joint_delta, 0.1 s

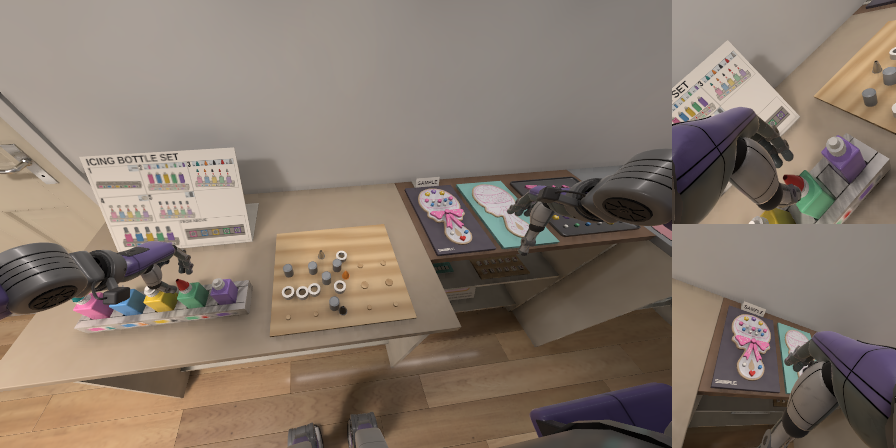R joints 110 104 -111 127 50 -64 62, 332 -450 1062, 0 0 -100, 88 -48 0, 96, tips 15 -12 123, 21 106 124, 4 106 125, -13 107 122. L joints 77 83 -97 120 48 -35 40, 380 302 970, 0 0 -100, -95 30 0, 31, tips 15 -23 125, 24 -69 126, 6 -69 125, -10 -42 59. Torso joints 536. Base. Camera 84 -12 1429, 65 -10 -75, -15 -99 0

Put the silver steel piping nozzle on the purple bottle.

R500499500499500501500500t500500500 L528447520537478407580501t500499500i500499499m500499500r500501505
